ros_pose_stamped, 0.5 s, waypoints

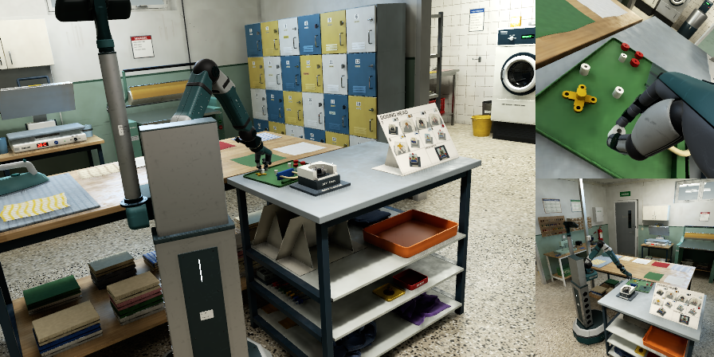R 425 -413 60, 21 9 -97, 37 -93 0, 4, tips 15 33 124, 16 60 125, 6 44 68. Base. Camera -1511 136 624, 92 -27 -29, -31 -95 -8
pose: {position: {x: 0.4253, y: -0.4131, z: 0.0597}, orientation: {x: -0.976, y: -0.186, z: -0.114, w: 0.023}}
gripper: {position: 0.0039}
thumb: {thumb_x: 0.0154, thumb_y: 0.0331, thumb_z: 0.1240}
index: {index_x: 0.0156, index_y: 0.0598, index_z: 0.1253}
middle: {middle_x: 0.0063, middle_y: 0.0441, middle_z: 0.0682}
base: {forward: 0.0000, left: 0.0000, turn_left: 0.000}

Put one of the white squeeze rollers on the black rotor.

pose: {position: {x: 0.3548, y: -0.4929, z: 0.1020}, orientation: {x: -0.988, y: -0.096, z: -0.117, w: 0.013}}
gripper: {position: 0.0000}
thumb: {thumb_x: 0.0160, thumb_y: 0.0417, thumb_z: 0.1217}
index: {index_x: 0.0166, index_y: 0.0507, index_z: 0.1223}
middle: {middle_x: 0.0063, middle_y: 0.0442, middle_z: 0.0635}
